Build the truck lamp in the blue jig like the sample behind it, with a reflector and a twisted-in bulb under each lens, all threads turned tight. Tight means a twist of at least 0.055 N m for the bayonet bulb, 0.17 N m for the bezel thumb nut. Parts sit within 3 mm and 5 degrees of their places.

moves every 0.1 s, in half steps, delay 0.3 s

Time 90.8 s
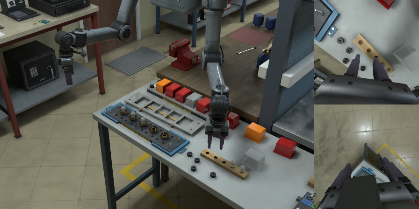C534 R387741661500600500487500599094e448704726 L564769556500600500600500497039e563709644

L524520482499484498500
L508514495500494500500
L502504499
hold
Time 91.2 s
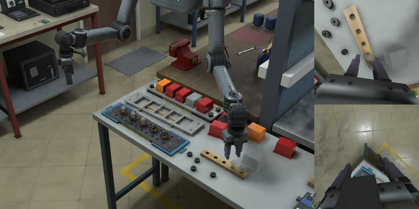C534 R388741661500600500487500599094e448704726 L577772546500600500596500529039e567706635

hold
hold
hold
L500510500
L501520502
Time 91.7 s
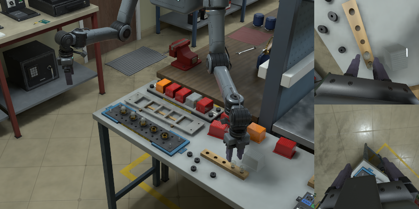C534 R387741661500600500487500599094e448704726 L577773546500600500595500530039e567706635

L501526502
L502530499
L499526498
L500520500
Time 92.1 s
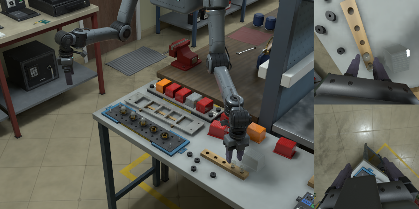C534 R387741661500600500487500599094e448704726 L577777546500600500595500530039e567706635

L500512500
hold
hold
L501500502500500500485
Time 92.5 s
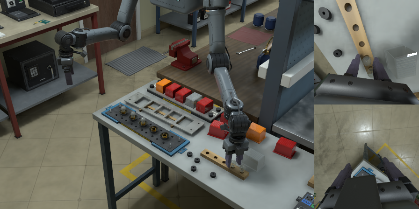C534 R387741661500600500487500599094e448704726 L577781546500600500595500530039e567705633

L501500502
hold
hold
hold
hold
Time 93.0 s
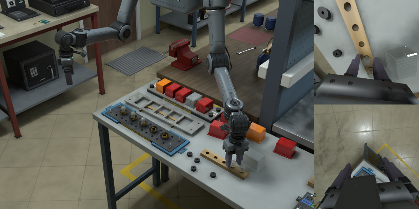C534 R387741661500600500487500599094e448704726 L577781546500600500595500530038e567706633

L500500500500500500497
hold
L500500500500500500496
L500500500500500500508
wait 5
L500486500
L500472500
L500456500
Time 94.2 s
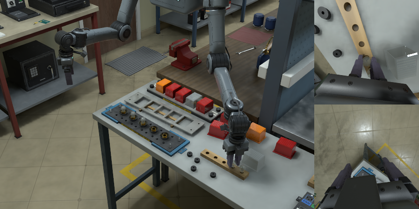C534 R387741661500600500487500599094e448704726 L577781546500600500595500530025e567705633

L495444503
L475444516500494500500
L451452534500486500500
L430476553500482500500
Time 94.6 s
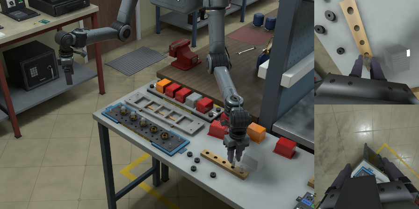C534 R387741661500600500487500599094e448704726 L577772546500600500595500530025e566706636

L416496562500478500500
L409504566500476500500
L408504567501476502500
L410504568501476502500
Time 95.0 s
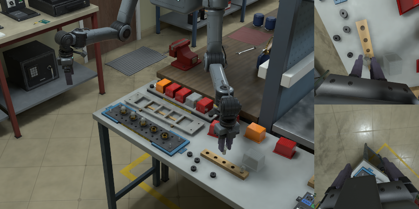C534 R387741661500600500487500599094e448704726 L563766556501600499591500542025e563710647

L411504565500476500500
L409504566500476500500
L411504565501476502500
L411502565501476502500
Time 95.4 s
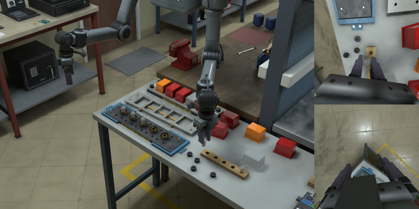C534 R387741661500600500487500599094e448704726 L543766571501600499581500558025e563712659

L411502565500478500500
L411504565500478500500
L409504566501476502500
L409502566501476502500
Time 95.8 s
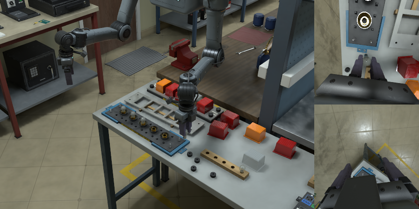C534 R387741661500600500487500599094e448704726 L523767586501600499569500572025e566712664

L411502565500476500500
L419508560500478500500
L430514550501482502500
L451518534501488502500
